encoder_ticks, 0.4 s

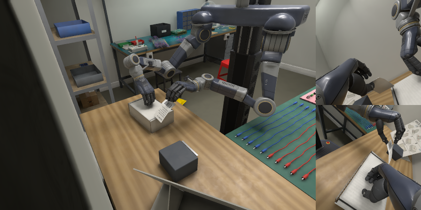R joints 28 51 -29 68 54 -112 -73, 517 -227 94, -7 -16 -98, 3 99 -16, 25, tips 15 26 124, 21 66 125, 4 66 124, -12 68 122, -28 70 109. L joints 18 26 -82 100 120 64 -102, 521 -47 172, 82 -10 -56, -56 6 -83, 18, tips 16 -30 125, 21 -63 125, 4 -63 126, -13 -64 122, -28 -66 109. Torso joints 540. Base. Camera 1056 512 637, -53 -65 -54, -74 67 -7
2361,2632,1722,2820,2665,774,1213,25,15,26,124,21,66,125,4,66,124,-12,68,122,-28,70,109,2250,2348,1111,3191,3409,2772,884,18,16,-30,125,21,-63,125,4,-63,126,-13,-64,122,-28,-66,109,540,0,0,2048

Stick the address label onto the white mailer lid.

2361,2632,1718,2812,2659,777,1208,31,15,25,124,21,71,126,4,74,127,-12,70,122,-28,72,109,2249,2348,1113,3189,3409,2772,885,19,15,-29,124,21,-65,125,4,-64,125,-13,-65,122,-28,-67,109,540,0,0,2048
